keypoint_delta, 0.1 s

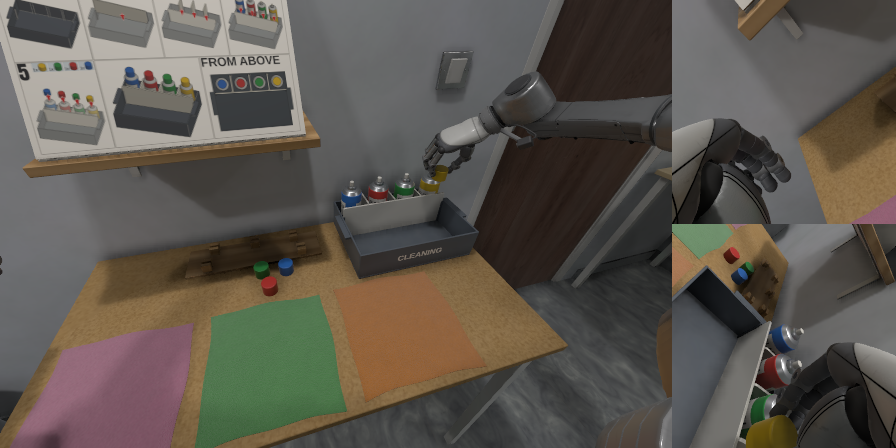R 285 336 665, -1 93 38, -100 -1 -1, 29, tips 15 29 134, 26 73 136, 7 73 136, -12 67 131. L -496 297 230, -13 99 -6, 40 -1 -92, 69, tips 12 -8 134, 25 -93 135, 6 -93 135, -11 -94 131. Base. Head -15 38. Camera 546, 0 62 79, 100 0 0

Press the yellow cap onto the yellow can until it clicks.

R500500503485500500516500500t503534487i497476492m500487496r500501500 L500500500502499495498500503t500500500i500500500m500500500r500500500 B500500500
